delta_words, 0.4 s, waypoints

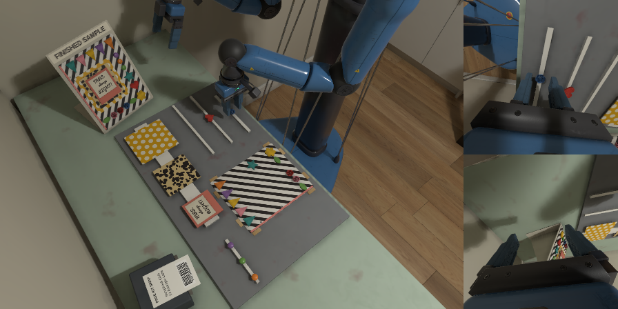R -225 738 934, -30 93 -22, 59 0 -81, 94. L -1 846 718, 0 100 0, -80 0 -60, 35. Base. Camera 1692, 0 84 54, 100 0 0

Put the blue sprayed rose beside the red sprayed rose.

R right 0 L right 1 down 12 B500500500
